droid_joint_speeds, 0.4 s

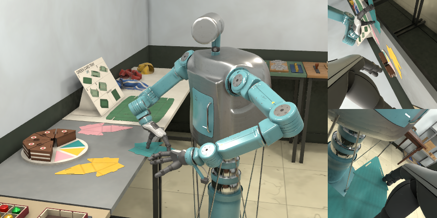R joints 47 32 -59 112 81 -83 -60, 328 -69 811, 1 -1 -100, -56 83 -1, 96, tips 15 -13 122, 21 106 124, 4 107 125. L joints 39 84 -62 114 10 20 -23, 487 292 913, 92 -19 -35, 20 98 0, 96, tips 15 12 123, 21 -106 124, 4 -106 125. Torso joints 272. Base. Camera 990 1576 1598, -37 -88 -31, -92 39 0

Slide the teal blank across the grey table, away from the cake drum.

[-0.21, 0.11, 0.24, -0.10, 0.20, 0.32, 0.01, 0.06, 0.000, 0.003, 0.002, 0.000, 0.000, 0.000, 0.000, 0.000, 0.000, 0.01, -0.01, 0.00, 0.00, -0.02, 0.00, 0.02, 0.00, 0.000, 0.000, 0.000, 0.000, 0.000, 0.000, 0.000, 0.000, 0.000, 0.000, 0.000, 0.000, 0.000]
